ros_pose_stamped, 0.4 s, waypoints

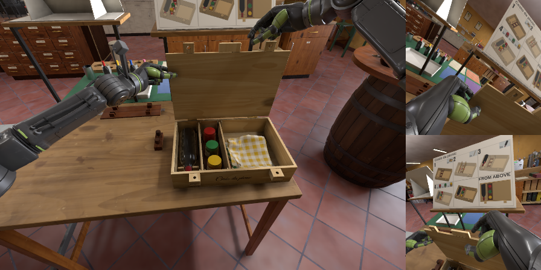R 667 -217 409, 11 76 -64, 99 -4 13, 17, tips 15 25 124, 15 69 125, 6 43 74, -10 40 66, -22 39 59. L 704 35 297, 35 -91 -25, -94 -35 -4, 5, tips 15 -32 124, 15 -61 125, 6 -43 74, -10 -40 66, -21 -39 60. Base. Head -6 42. Camera 107 -9 545, 74 -8 -67, -10 -99 0
right_pose: {position: {x: 0.6669, y: -0.2174, z: 0.4088}, orientation: {x: -0.634, y: -0.648, z: -0.341, w: 0.249}}
right_gripper: {position: 0.0167}
right_thumb: {thumb_x: 0.0150, thumb_y: 0.0247, thumb_z: 0.1245}
right_index: {index_x: 0.0150, index_y: 0.0695, index_z: 0.1253}
right_middle: {middle_x: 0.0061, middle_y: 0.0434, middle_z: 0.0742}
right_ring: {ring_x: -0.0100, ring_y: 0.0400, ring_z: 0.0659}
right_little: {little_x: -0.0216, little_y: 0.0395, little_z: 0.0591}
left_pose: {position: {x: 0.7036, y: 0.0353, z: 0.2971}, orientation: {x: 0.642, y: -0.460, z: 0.512, w: 0.338}}
left_gripper: {position: 0.0050}
left_thumb: {thumb_x: 0.0147, thumb_y: -0.0321, thumb_z: 0.1244}
left_index: {index_x: 0.0154, index_y: -0.0609, index_z: 0.1255}
left_middle: {middle_x: 0.0062, middle_y: -0.0433, middle_z: 0.0741}
left_ring: {ring_x: -0.0096, ring_y: -0.0402, ring_z: 0.0659}
left_little: {little_x: -0.0212, little_y: -0.0390, little_z: 0.0598}
base: {forward: 0.0000, left: 0.0000, turn_left: 0.000}
head: {pan: -0.103, tilt: 0.734}

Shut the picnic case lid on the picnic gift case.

right_pose: {position: {x: 0.6669, y: -0.2175, z: 0.4087}, orientation: {x: -0.634, y: -0.648, z: -0.341, w: 0.249}}
right_thumb: {thumb_x: 0.0152, thumb_y: 0.0247, thumb_z: 0.1245}
right_index: {index_x: 0.0155, index_y: 0.0696, index_z: 0.1252}
right_middle: {middle_x: 0.0060, middle_y: 0.0434, middle_z: 0.0743}
right_ring: {ring_x: -0.0101, ring_y: 0.0402, ring_z: 0.0656}
right_little: {little_x: -0.0214, little_y: 0.0395, little_z: 0.0592}
left_pose: {position: {x: 0.6905, y: 0.0360, z: 0.2963}, orientation: {x: 0.630, y: -0.466, z: 0.528, w: 0.328}}
left_gripper: {position: 0.0054}
left_thumb: {thumb_x: 0.0149, thumb_y: -0.0314, thumb_z: 0.1250}
left_index: {index_x: 0.0155, index_y: -0.0616, index_z: 0.1253}
left_little: {little_x: -0.0210, little_y: -0.0391, little_z: 0.0599}
base: {forward: -0.0001, left: -0.0001, turn_left: 0.000}
